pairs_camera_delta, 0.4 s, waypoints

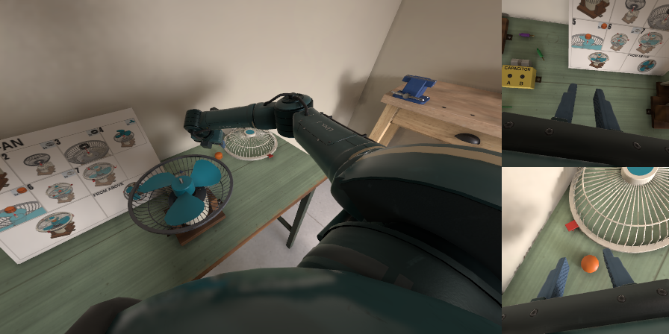R -148 -97 733, 12 20 97, 98 14 -15, 53. L -514 112 229, -28 28 92, 86 -35 37, 27. Base. Head -38 43. Camera 505, 0 -73 -69

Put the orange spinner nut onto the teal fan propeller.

R: position x=+3 y=+37 z=+37 rotation rx=+0.0 ry=+0.2 rz=-0.2 | L: position x=+0 y=+0 z=+0 | base forward=+0 left=+0 turn_left=+0.0 | head pan=+0.2 tilt=-0.1
